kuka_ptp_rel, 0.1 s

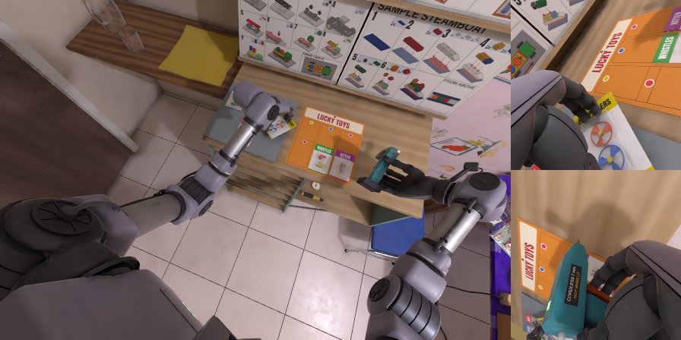R joints 47 2 55 53 -96 94, 651 -90 144, -1 100 -3, 9 -3 -100, 44, tips 14 22 124, 23 80 126, 5 81 125, -13 74 122, -34 75 109. L joints 22 6 91 17 -78 -16, 593 273 63, 0 -1 -100, -95 30 0, 71, tips 15 -2 124, 24 -88 126, 5 -89 125, -12 -42 55, -28 -40 51. Torso joints 457. Base. Camera 202 37 744, 27 24 -93, 66 -75 0

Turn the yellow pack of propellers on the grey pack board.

R: PTP_REL {A1 0.03, A2 0.00, A3 -0.05, A4 0.00, A5 0.01, A6 -0.02}
R: GRIP(40.8)
L: PTP_REL {A1 -0.34, A2 -1.20, A3 0.25, A4 -3.82, A5 0.17, A6 3.51}
L: GRIP(56.3)
